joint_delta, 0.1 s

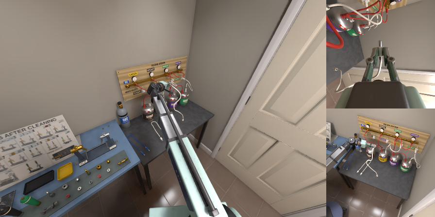R joints -16 102 124 125 -65 -59 -14, 892 59 452, 78 -58 -24, 8 -28 96, 14. Torso joints 603. Head -4 38. Camera 41 165 865, 78 -5 -62, -6 -100 0

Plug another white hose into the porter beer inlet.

R494462510510449531501486 E499500
